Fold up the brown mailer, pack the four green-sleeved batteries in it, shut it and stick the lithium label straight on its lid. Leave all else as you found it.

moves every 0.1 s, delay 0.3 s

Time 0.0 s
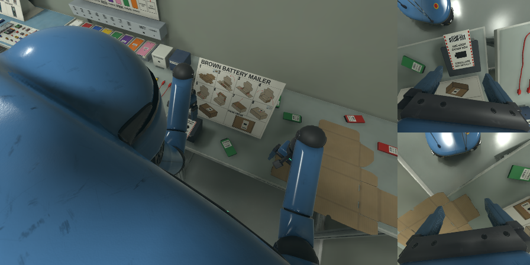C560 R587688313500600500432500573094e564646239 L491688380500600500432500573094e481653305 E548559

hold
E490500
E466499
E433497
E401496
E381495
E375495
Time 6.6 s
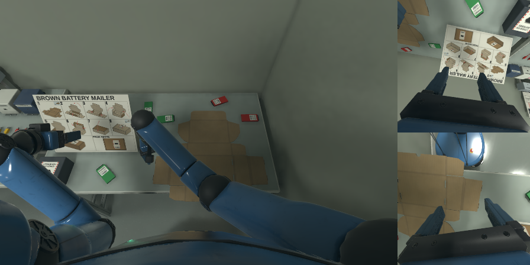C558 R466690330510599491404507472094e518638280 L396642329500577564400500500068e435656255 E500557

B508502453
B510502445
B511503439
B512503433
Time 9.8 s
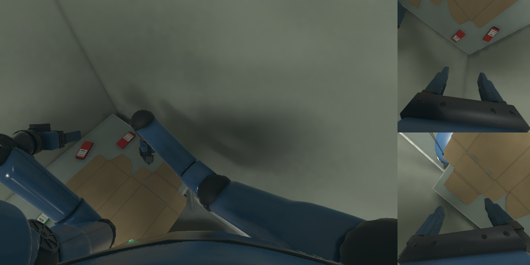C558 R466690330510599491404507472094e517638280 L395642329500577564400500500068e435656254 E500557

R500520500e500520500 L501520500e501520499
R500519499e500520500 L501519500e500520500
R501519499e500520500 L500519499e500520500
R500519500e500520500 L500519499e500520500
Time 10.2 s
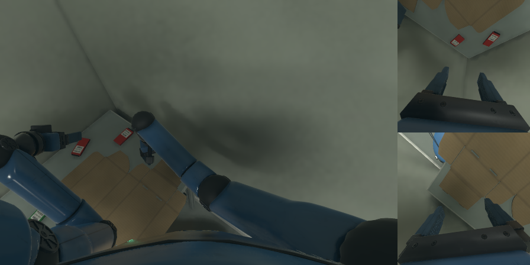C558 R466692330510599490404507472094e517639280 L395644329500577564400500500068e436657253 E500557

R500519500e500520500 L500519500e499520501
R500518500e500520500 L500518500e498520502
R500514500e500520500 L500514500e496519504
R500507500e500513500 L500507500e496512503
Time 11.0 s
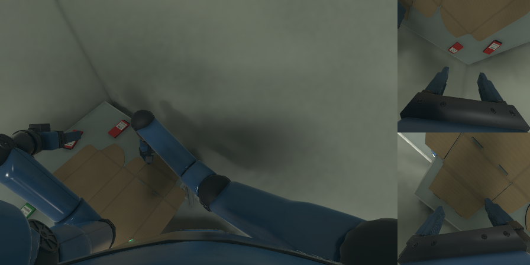C558 R466689330510599491404507472094e517637280 L395642329500577564400500500068e435656254 E500557

L497501500500499500500
L479509500497494498500
L460516499495490496500
L453519497494488496500
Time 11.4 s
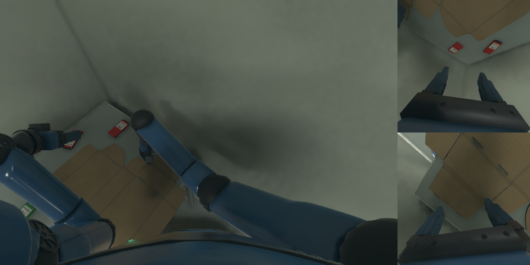C558 R466690330510599491404507472094e517638280 L395642329500577564400500499068e435656254 E500557

L452520494493487496500
L453520491493487497500
L454520488493487497500
L455520485493487496500
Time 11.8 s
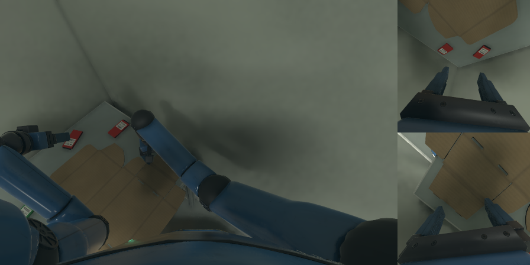C558 R466690330510599491404507472094e517637280 L381648328496581559401505487068e429654257 E500557

L455520483493487496500
L456520480493487497500
L458519477493487497500
L460519474493487496500
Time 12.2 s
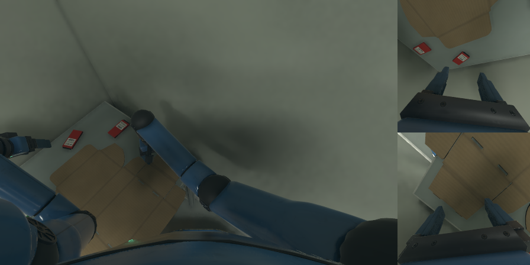C558 R466690330510599491404507472094e517638280 L358658322490588547407509465068e419650259 E500557

L461519472493487496500
L463519469492487496500
L465518467492488496500
L467517465492488496500
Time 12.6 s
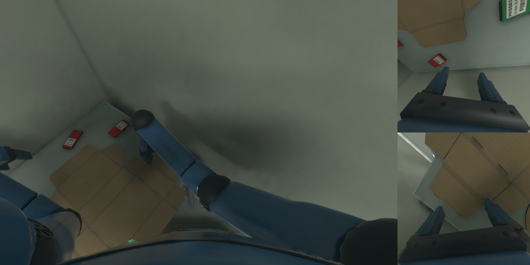C558 R466690330510599491404507472094e517638280 L342666313488592537415510448068e412647259 E500557

L469517462492488496500
L472517459492489496500
L475516458492489496500
L478515457492489495500
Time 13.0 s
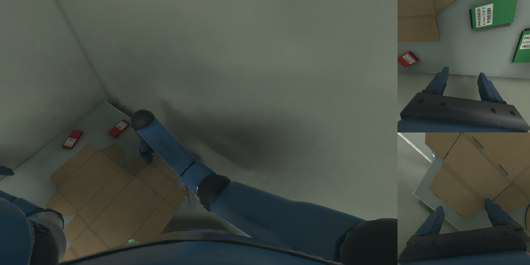C558 R466690330510599491404507472094e517638280 L326674299489597524427508432068e403642257 E500557

L481514455492489495500
L483513453492489495500
L487512455493490495500
L493507473495494497500
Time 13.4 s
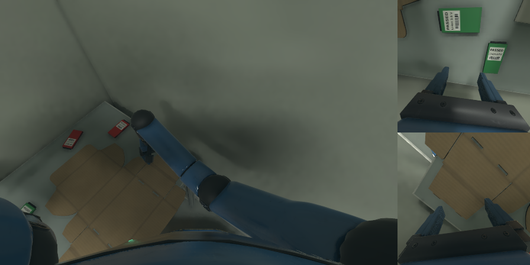C558 R466690330510599491404507472094e517638280 L313683278495599509442504419068e392635253 E500557

L498501492
hold
hold
hold
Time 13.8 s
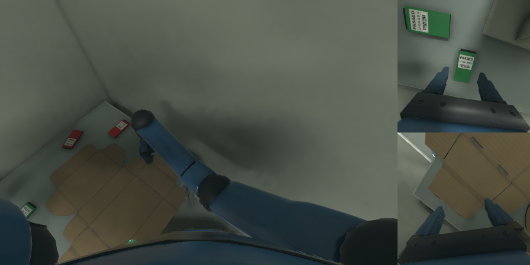C558 R466690330510599491404507472094e517638280 L309687263500600500452500412068e387631250 E500557

hold
hold
L499501499
hold
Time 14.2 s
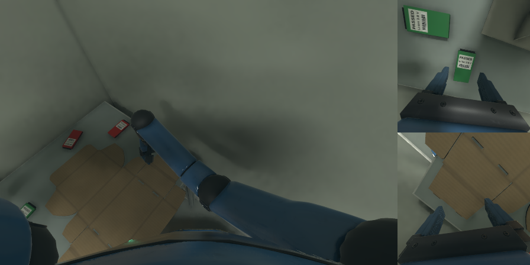C558 R466690330510599490404507472094e517637280 L308687262500600500452500412068e387631249 E500557

L500499500
hold
hold
L501515500501501500500
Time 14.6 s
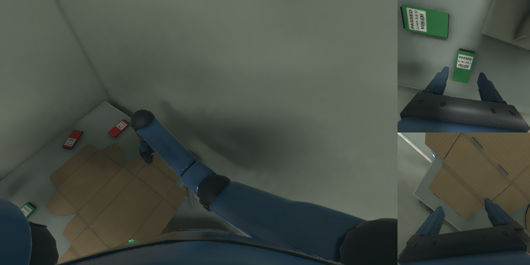C558 R466690330510599491404507472094e517637280 L308687262500600500452500412068e387631250 E500557

L502528500501503500479
L501526500
L500517501
L500508500
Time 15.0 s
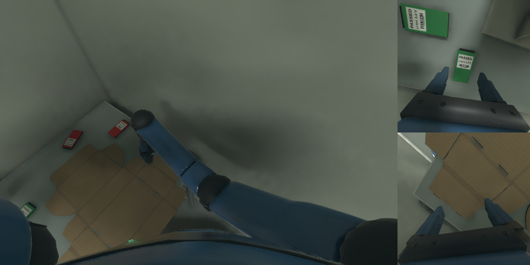C558 R466690330510599491404507472094e517637280 L309692262500600500451500413068e387631249 E500557

L501502500
hold
L500500500500500500490
hold
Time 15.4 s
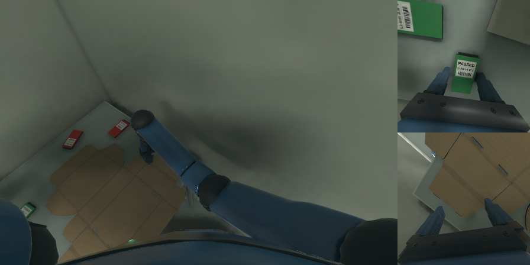C558 R466690330510599491404507472094e517637280 L309698263500600500450500414050e387631249 E500557

hold
hold
L502481502502503501500
L506464506504506503500
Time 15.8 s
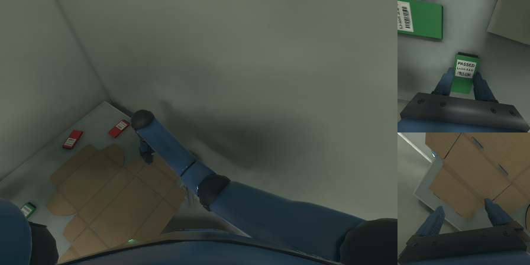C558 R466690330510599491404507472094e517637280 L309698263500600500450500414047e387631249 E500557

L514461512506510505500
L523466520508513505500
L531473527509513505500
L536479532508513504500
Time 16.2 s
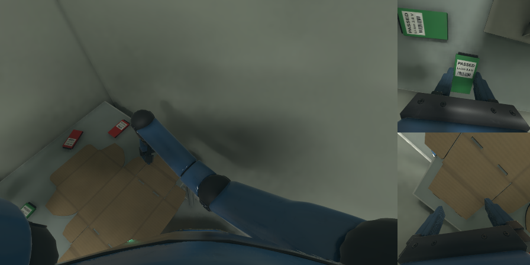C558 R466690330510599491404507472094e517637280 L312686266495600506442503419047e393637249 E500557

L539483533508512504500
L539484533508512504500
L539482532508512504500
L540480532508512504500
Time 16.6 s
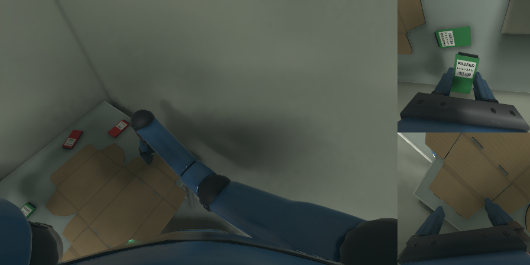C558 R466690330510599490404507472094e517637280 L326676279490597520427507432047e406646250 E500557

L540479532508513504500
L540479531508513504500
L540480531508512504500
L540481531508512504500
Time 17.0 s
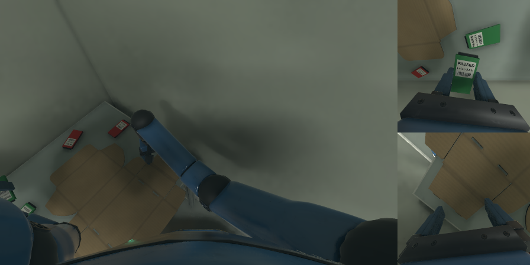C558 R466690330510599491404507472094e517637280 L344668293488594533415508447047e417651251 E500557

L541481530508512504500
L542480529508512504500
L542478529508513504500
L542477529508513504500
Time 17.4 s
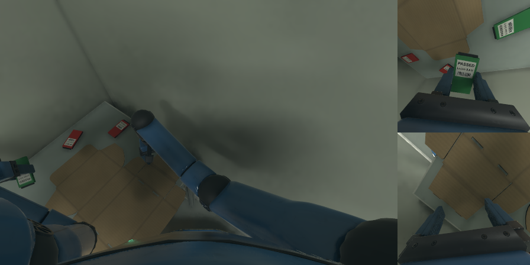C558 R466690330510599491404507472094e517637280 L361659306489588546407507465047e426654251 E500557

L541476528508512503500
L541476527507512503500
L542477527507513503500
L540478524507512503500
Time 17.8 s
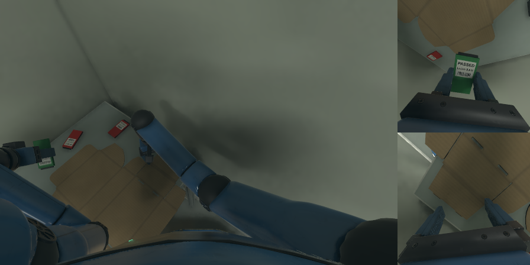C558 R466690330510599491404507472094e517637280 L377651317492583556402504481047e431656252 E500557

L525486514504508502500
L509495505
hold
hold
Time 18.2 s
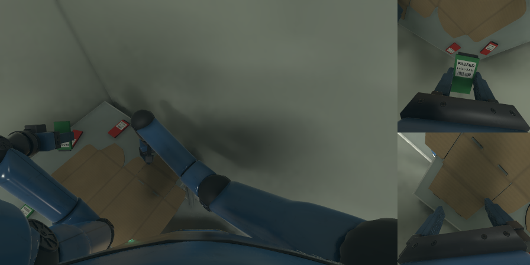C558 R466690330510599490404507472094e517637280 L395641328499577564400499499047e434656255 E500557

hold
R501496500e500496500 L500496500e500496499
R501489500e500490500 L501489500e500490499
R500483500e500483500 L501483499e500483500
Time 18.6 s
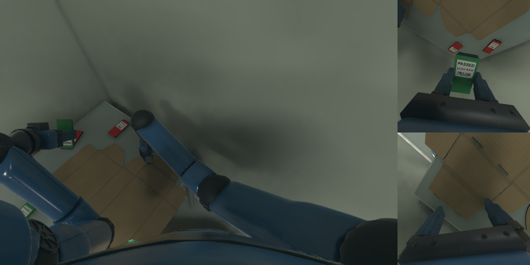C558 R466690330510599491404507472094e517637280 L395641329500577564400500500047e434656255 E500557

R500478499e500480500 L500477499e498480501
R500474499e500479500 L500474499e497478503
R500476500e500479500 L500476500e497479502
R500479500e500480500 L500478500e499480501
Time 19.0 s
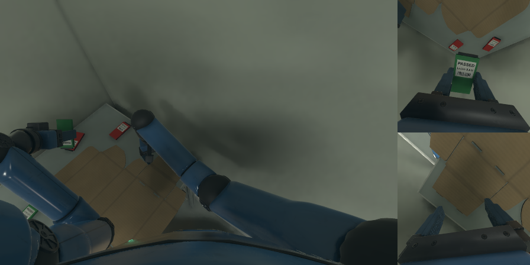C558 R466689330510599490404507472094e517639280 L395640329500577564400500500047e434657255 E500557

R500481500e500480500 L500480500e500480500
R500481500e500480500 L500481500e501480499
R500480500e500480500 L500480500e501480499
R500479500e500480500 L500479500e500480500
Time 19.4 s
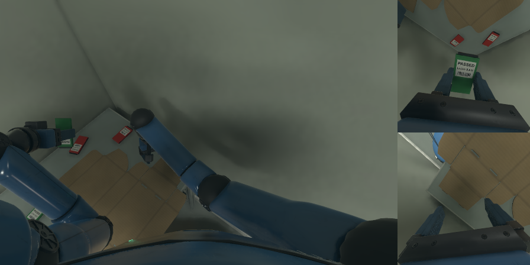C558 R466688330510599491404507472094e517639280 L395639329500577564400500500047e433656256 E500557

R500480500e500480500 L500479500e500480500
R501481500e500480500 L501481500e501480499
R501483500e501480500 L501483500e503481497
R500488499e500483499 L500488500e504484496
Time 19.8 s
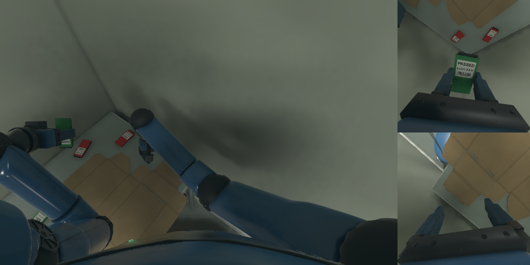C558 R466688330510599491404507472094e517637280 L395639329499577564400500500047e433655256 E500557

R500495499
L500499499
hold
hold
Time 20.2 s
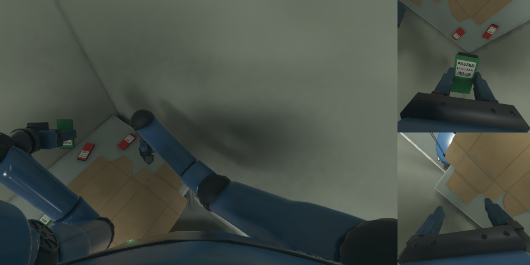C558 R466690330510599491404507472094e517638280 L395641329500577564400500500047e434656255 E500557

hold
hold
B499500505
B497499514
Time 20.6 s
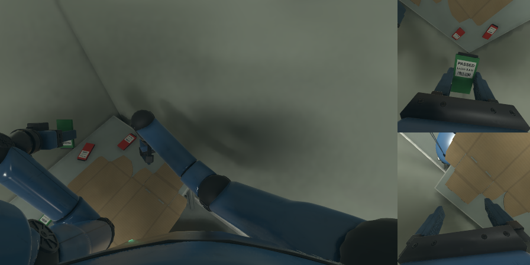C558 R466690330510599490404507472094e517638280 L395641329499577564400500500047e434656255 E500557

B495498524
B494498534
B492497543
B490496551
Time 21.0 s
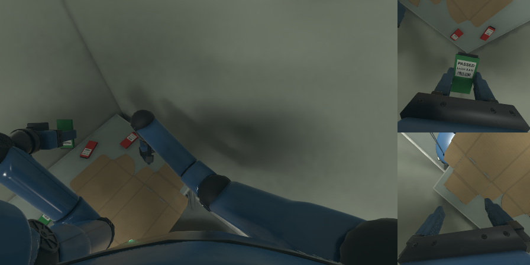C558 R466690329510599490404507472094e517637279 L395641328499577564400500500047e434656254 E500557

B489496559
B488496565
B487495570
B486494574
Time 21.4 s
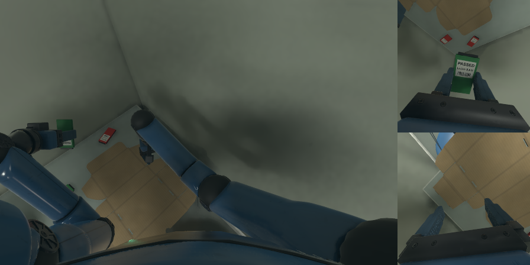C558 R466690330510599490404507472094e517638280 L395641329500577564400500500047e434656255 E500557

B486494576
B486494578
B486495578
B486495575
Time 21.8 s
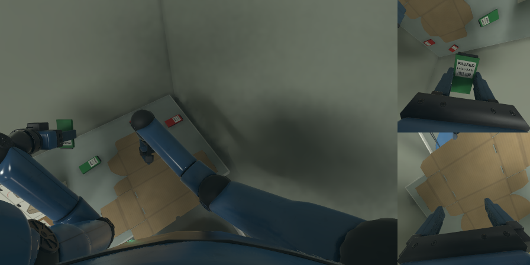C558 R466690330510599490404507472094e518638280 L395641329500577564400500500047e434656255 E500557

B486495572
B487495569
B489495563
B490496557
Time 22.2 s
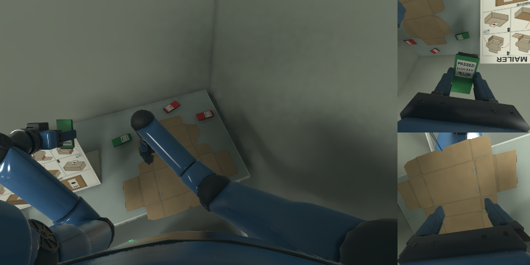C558 R466690330510599490404507472094e518637280 L395641329500577564400500500047e434656255 E500557

B491497549
B492497540
B494498531
B496499521
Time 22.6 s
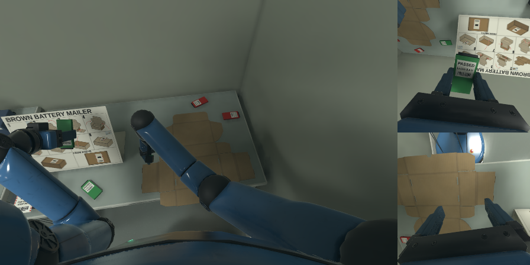C558 R466690330510599491404507472094e518638281 L395641329500576564400500500047e435656257 E500557

B498499511
hold
hold
hold
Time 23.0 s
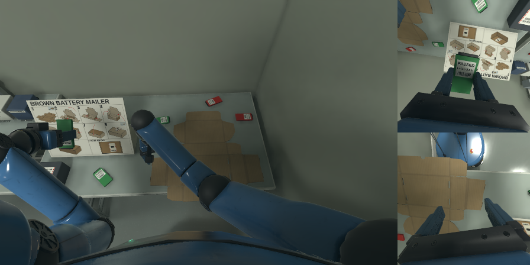C558 R466690330510599491404507472094e518638280 L395641329500576564400500500047e434656255 E500557

hold
hold
hold
L508521501495500500500
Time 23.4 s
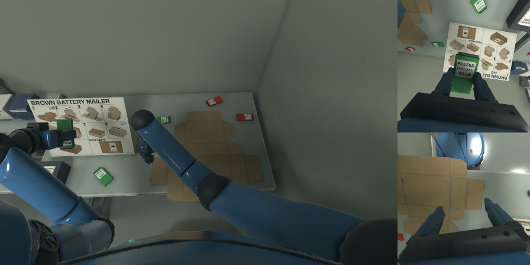C558 R466690330510599490404507472094e517638280 L395641329499577564400500500047e434656255 E500557

L517543503490500499500
L520550504488499499500
L520549503488499500500
L519548502488500500500
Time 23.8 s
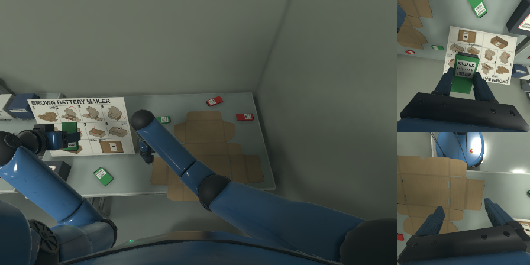C558 R466690330510599491404507472094e518638280 L399650330500581558400501500047e439657253 E500557

L519548501489500499500
L519548501489499499500
L519548501489499500500
L519548501489500500500
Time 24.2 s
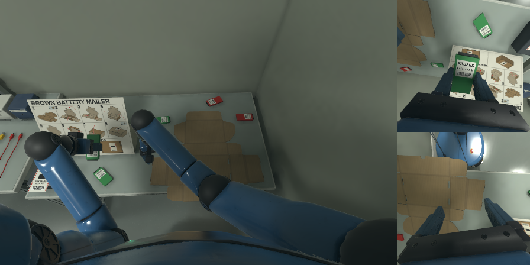C558 R466690330510599491404507472094e517638280 L407673331501591542400501499047e446658248 E500557

L520548501488500500500
L520547501488500500500
L520547501489500500500
L518547500489499500500
